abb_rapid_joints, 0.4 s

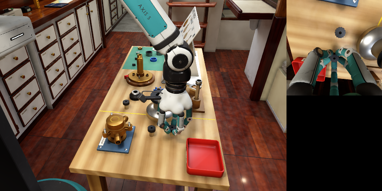R joints -13 62 82 0 36 -36, 645 140 49, 0 0 -100, 65 76 -1, 21, tips 0 -19 147, 18 -6 147, 11 15 146, -11 15 146, -17 -6 146. Torso joints 864. Base. Camera 685 -391 529, -20 80 -56, 97 23 -2
MoveAbsJ [-13.4,61.7,82.0,-0.3,36.5,-36.0], vmax, fine, tool0;
g_MoveTo 21.4;
Set_thumb [0.0,-18.7,147.1];
Set_index [18.3,-5.7,146.9];
Set_middle [10.9,15.3,146.1];
Set_ring [-11.2,14.9,146.3];
Set_little [-17.4,-5.9,145.9];
Set_torso [864.3];
Set_base [0.0,0.0,0.0];

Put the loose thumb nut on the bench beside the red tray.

MoveAbsJ [-13.3,63.3,81.0,0.4,35.5,-36.4], vmax, fine, tool0;
g_MoveTo 6.4;
Set_thumb [1.0,-8.9,142.2];
Set_index [4.3,-3.9,139.9];
Set_middle [3.7,5.3,139.9];
Set_ring [-3.8,5.9,140.8];
Set_little [-7.3,-2.5,140.8];
Set_base [-0.2,0.0,0.0];
